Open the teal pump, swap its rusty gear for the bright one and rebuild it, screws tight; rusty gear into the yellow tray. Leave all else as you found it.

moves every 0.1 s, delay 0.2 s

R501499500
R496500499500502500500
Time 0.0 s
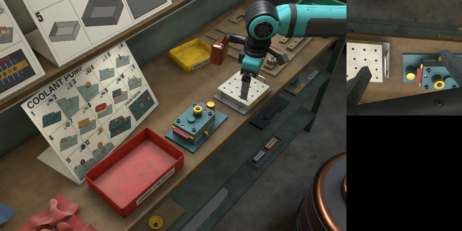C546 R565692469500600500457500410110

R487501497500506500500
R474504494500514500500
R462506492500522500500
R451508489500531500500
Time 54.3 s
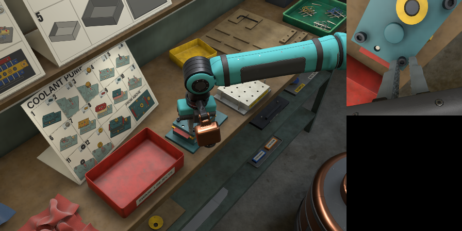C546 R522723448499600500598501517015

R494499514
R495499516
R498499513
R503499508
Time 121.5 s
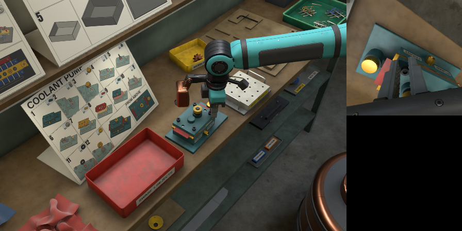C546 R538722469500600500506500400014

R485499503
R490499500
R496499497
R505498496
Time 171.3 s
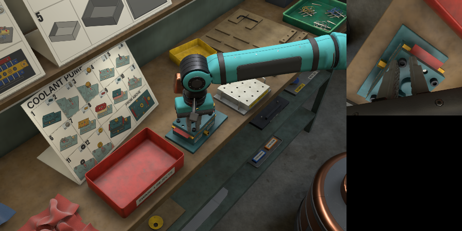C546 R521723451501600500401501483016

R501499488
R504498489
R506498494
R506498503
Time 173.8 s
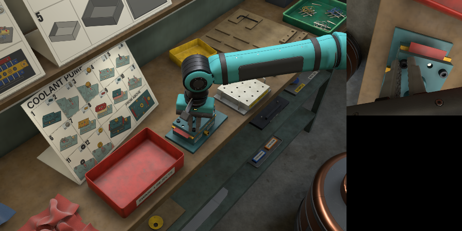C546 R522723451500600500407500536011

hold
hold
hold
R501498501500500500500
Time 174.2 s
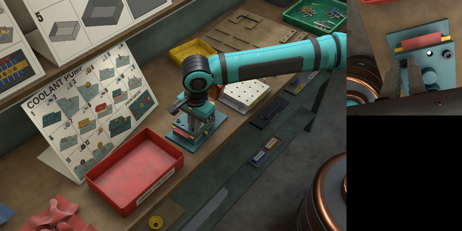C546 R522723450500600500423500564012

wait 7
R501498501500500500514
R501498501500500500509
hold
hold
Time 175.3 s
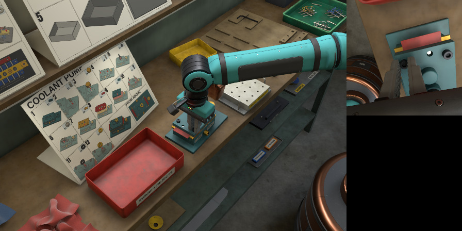C546 R522723451500600500423500564026

R502498500
R501489500
R501478501
R503470504
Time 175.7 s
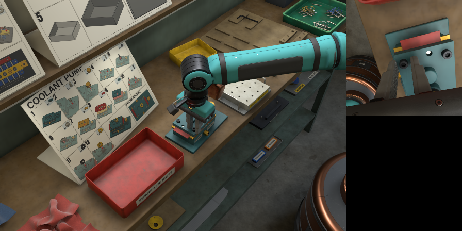C546 R522722451501600500423500564021

R508470510
R517476522500501501500
R527483534500502501500
R537489547499506501500
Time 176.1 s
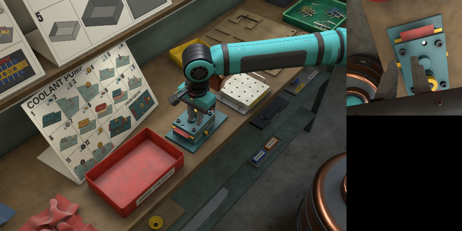C546 R524713454500600500424500564021

R543495555498510501500
R546497560498515502500
R548499561499517502500
R548498561499519502500
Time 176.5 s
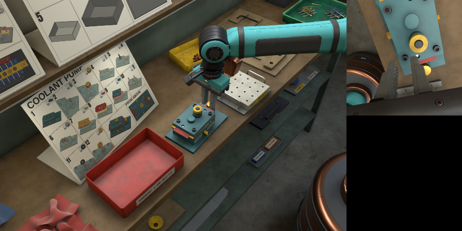C546 R538710472498600498431500572021

R547499561499520502500
R546499562499521503500
R547499562499522503500
R547498562499523503500
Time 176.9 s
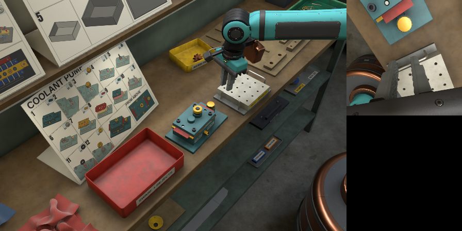C546 R554710494495600497451500587021

R547499562500524503500
R547499562500524504500
R547499562500525504500
R547498562500525504500
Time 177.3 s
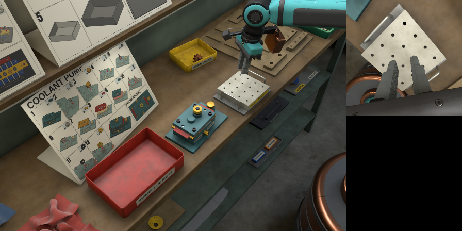C546 R571710516489599497477500597021

R546499563501525503500
R546499563502524503500
R547500563502524503500
R547500563502524503500
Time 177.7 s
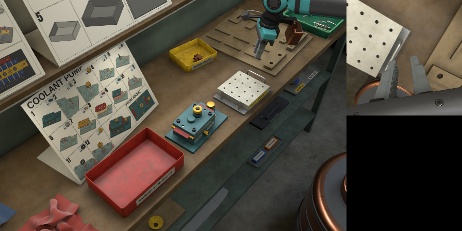C546 R587710538484599501508500600021

R547500563502524503500
R547503563502522503500
R547506563502521503500
R547509562503520502500
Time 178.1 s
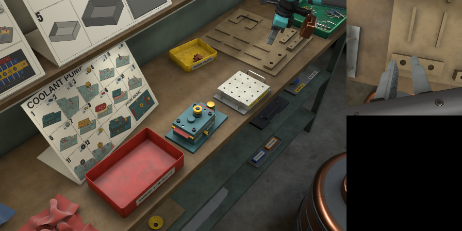C546 R602711558481598507533500594021

R546511562503519502500
R545514562503517501500
R543517562502515501500
R536520558502510501500
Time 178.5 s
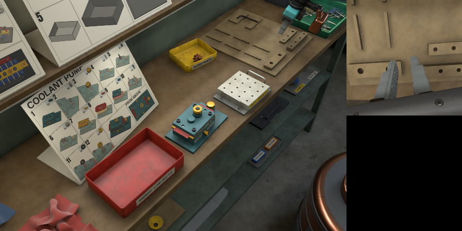C546 R620715583480597514557500582021

R526522553
R509522543
R492523535
R473520534
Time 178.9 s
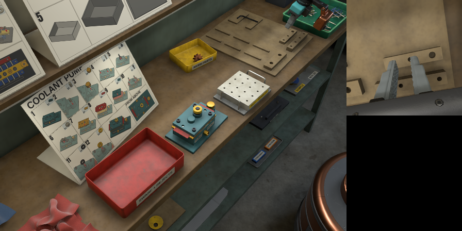C546 R631723602480597517563500577021

R459517537
R448511543
R444507545
R444502544
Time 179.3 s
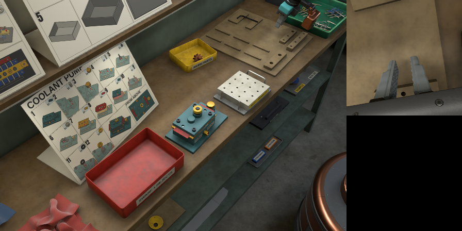C546 R618730616481597517564499577021

R448500542
R457498534
R467498526
R481498515
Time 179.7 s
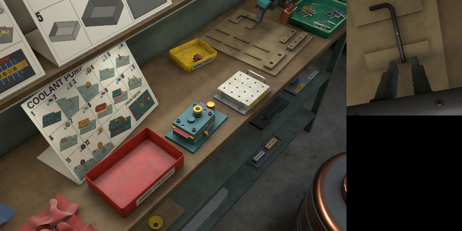C546 R599731631481597517564499577021

hold
hold
hold
hold
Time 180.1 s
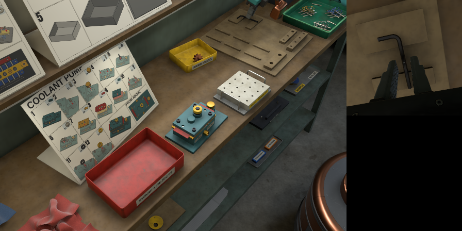C546 R594731635481597517564499577021

hold
R500499498
R500499497
hold
R500498498
hold
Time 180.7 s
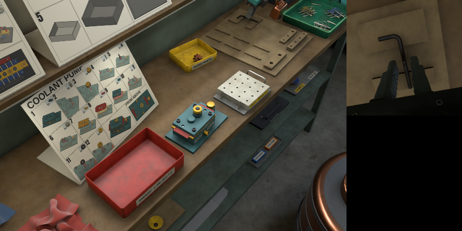C546 R594731635481597517564499577021

hold
R499503501492501491500
R497507502484501483500
R495513504484501482500
R497513502489500488500
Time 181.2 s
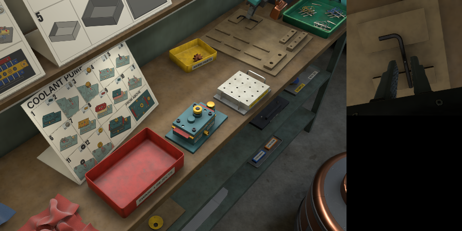C546 R594731635486598513564499577021

R500507499
R501501498498500498497
R500500499500500499508
R500499500500500500497
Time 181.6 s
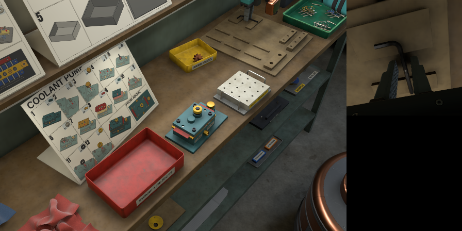C546 R593736636500600500564500577021

hold
R501498499500500500497
hold
R500499499500500500497
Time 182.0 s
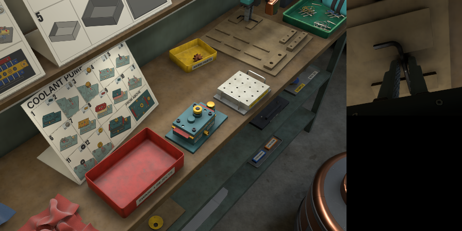C546 R593736636500600500564500577015

hold
R500499499500500500497
hold
hold
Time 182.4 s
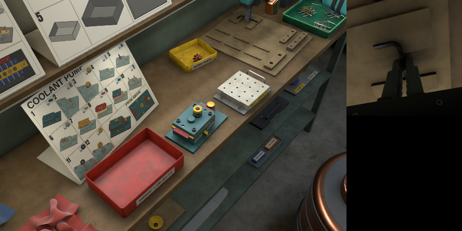C546 R593736636500600500564500577006

hold
R502492498
R505487495
R514487488
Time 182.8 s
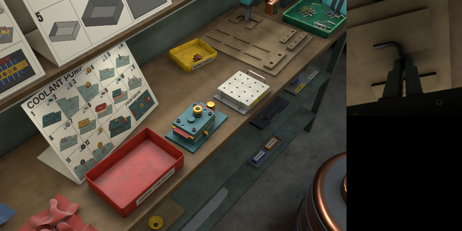C546 R593736636500600500564500577006

R524491480501498500500
R534494474505485497500
R538494471510471494500
R537494473516457493500
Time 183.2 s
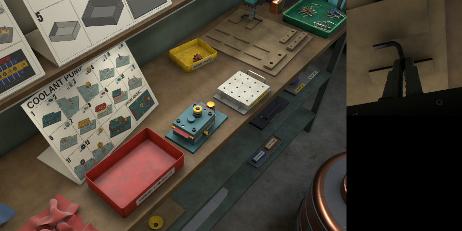C546 R600733631501600501560498580006

R533494477519449494500
R529492480522445497500
R525491481522445499500
R522491482521450503500
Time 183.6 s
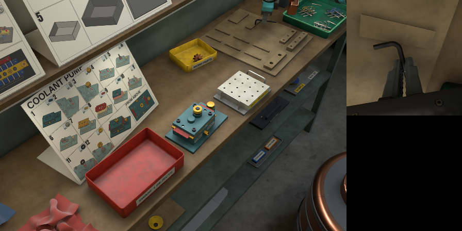C546 R612731622500597523506477597006

R519492482518455505500
R517494483516459507500
R517496482513464508500
R518497481511468508500
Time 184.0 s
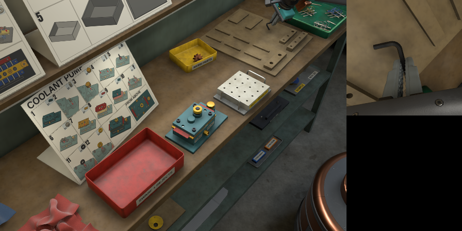C546 R619729616476589538455455577006

R516502483508476507500
R512508488505486505500
R506511493
hold
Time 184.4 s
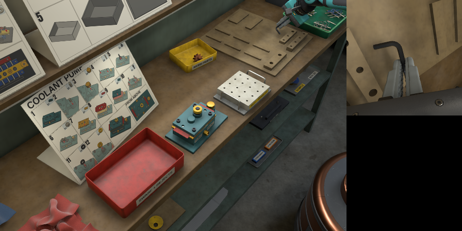C546 R625730610457582537438443554006

hold
hold
R503500498
R505501497500499499500
R506500496
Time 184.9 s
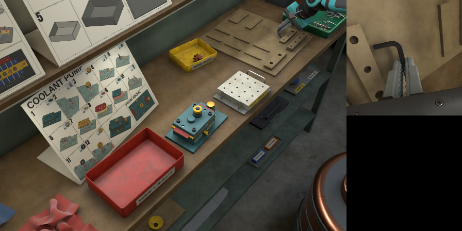C546 R625732610456582537438443553006

R505498496498499497500
R504496496495500493500
R504496496491500489500
R504496495488500485500
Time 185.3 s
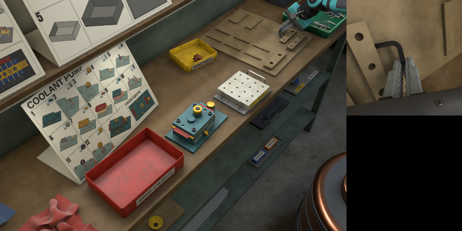C546 R627732609457583535436445553006

R505497495486500483508
R505497495486500483500
R506497495486500483500
R506496495486500483500
